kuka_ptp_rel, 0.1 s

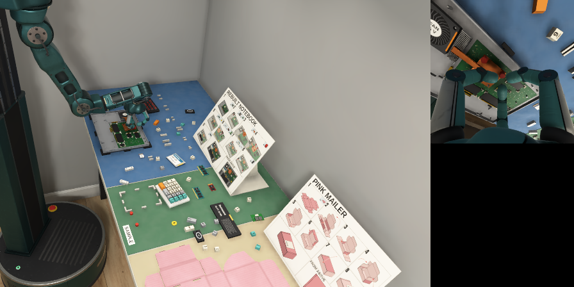R joints -33 16 85 41 -106 89, 359 266 37, 0 0 -100, 70 -71 0, 18, tips 0 -17 136, 15 8 136, -15 9 136. Torso joints 755. Base. Camera 730 -1209 1139, 1 79 -61, 99 9 14

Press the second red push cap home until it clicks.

PTP_REL {A1 -0.01, A2 0.02, A3 -0.26, A4 -0.04, A5 0.19, A6 -0.15}
GRIP(9.3)
SET_thumb({thumb_x 0.0, thumb_y 2.6, thumb_z 0.0})
SET_index({index_x -2.0, index_y -1.2, index_z -0.1})
SET_middle({middle_x 2.2, middle_y -1.0, middle_z -0.1})
